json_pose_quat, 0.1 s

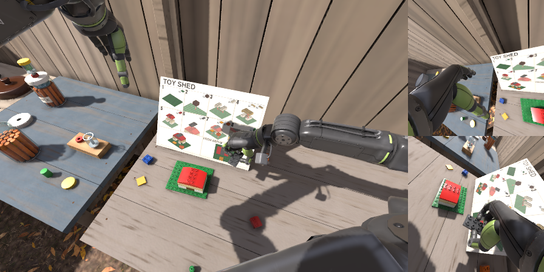R 398 -220 119, -4 2 -100, 75 66 -1, 16, tips 17 25 107, 17 67 108, 6 45 63, -10 43 56, -22 42 51. L 528 55 431, 0 0 -100, -100 0 0, 96, tips 15 12 123, 21 -106 124, 4 -106 125, -13 -107 122, -28 -104 102. Base. Camera 97 -22 654, 62 -17 -77, -26 -96 0
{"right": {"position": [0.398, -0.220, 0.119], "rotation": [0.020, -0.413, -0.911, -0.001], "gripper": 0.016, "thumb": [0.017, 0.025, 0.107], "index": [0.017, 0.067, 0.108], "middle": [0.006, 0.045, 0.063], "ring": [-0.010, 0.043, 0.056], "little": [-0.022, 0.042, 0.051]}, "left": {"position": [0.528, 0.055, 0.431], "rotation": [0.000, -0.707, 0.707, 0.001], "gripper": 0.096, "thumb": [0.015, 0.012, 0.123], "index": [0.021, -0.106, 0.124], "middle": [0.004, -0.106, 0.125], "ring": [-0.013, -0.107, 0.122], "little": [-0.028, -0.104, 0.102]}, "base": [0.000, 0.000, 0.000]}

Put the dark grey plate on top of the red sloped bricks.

{"right": {"position": [0.399, -0.168, 0.116], "rotation": [0.021, -0.365, -0.931, 0.000], "gripper": 0.001, "thumb": [0.018, 0.037, 0.102], "index": [0.019, 0.054, 0.102], "middle": [0.006, 0.044, 0.063], "ring": [-0.011, 0.043, 0.056], "little": [-0.021, 0.041, 0.051]}, "left": {"rotation": [-0.001, -0.707, 0.707, 0.002]}}
